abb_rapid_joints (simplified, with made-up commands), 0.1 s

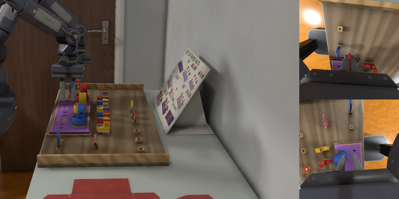R joints -8 24 12 109 -35 62 129, 408 -162 152, 0 -12 -99, -100 0 0, 22. L joints -8 25 -27 106 2 49 73, 427 281 104, 0 -18 -98, 100 0 0, 6. Torso joints 513. Base. Camera 515 -1694 631, 12 95 -30, 99 -11 4
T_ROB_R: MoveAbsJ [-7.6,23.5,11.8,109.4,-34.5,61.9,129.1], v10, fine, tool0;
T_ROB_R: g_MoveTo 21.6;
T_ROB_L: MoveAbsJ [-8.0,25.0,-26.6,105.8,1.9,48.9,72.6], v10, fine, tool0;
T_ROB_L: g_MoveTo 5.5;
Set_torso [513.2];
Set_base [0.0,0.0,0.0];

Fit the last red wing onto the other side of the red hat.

T_ROB_R: MoveAbsJ [-12.0,25.2,4.7,113.9,-49.2,67.2,137.4], v400, fine, tool0;
T_ROB_L: MoveAbsJ [5.2,27.8,-18.3,101.0,18.1,56.6,58.0], v600, fine, tool0;
T_ROB_L: g_MoveTo 0.0;
Set_base [0.0,-0.2,0.0];
